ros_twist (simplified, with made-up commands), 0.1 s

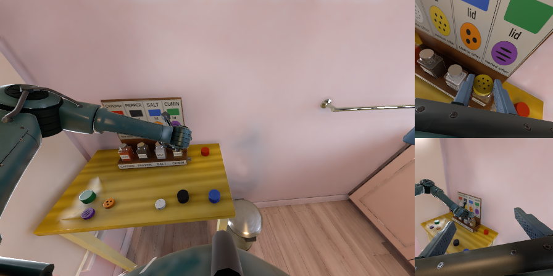R 300 -256 1368, 67 74 -7, 72 -63 28, 110. L 580 204 1065, 70 40 -59, 50 -87 0, 36. Base. Camera 115 8 1444, 78 8 -62, 10 -100 0

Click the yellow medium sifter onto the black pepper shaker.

right_twist: {linear: {x: 0.000, y: 0.000, z: 0.000}, angular: {x: 0.00, y: 0.00, z: 0.00}}
right_gripper: {position: 0.110}
left_twist: {linear: {x: -0.027, y: 0.240, z: -0.014}, angular: {x: 0.00, y: 0.00, z: 0.00}}
left_gripper: {position: 0.026}
cmd_vel: {linear: {x: 0.000, y: 0.000}, angular: {z: 0.00}}
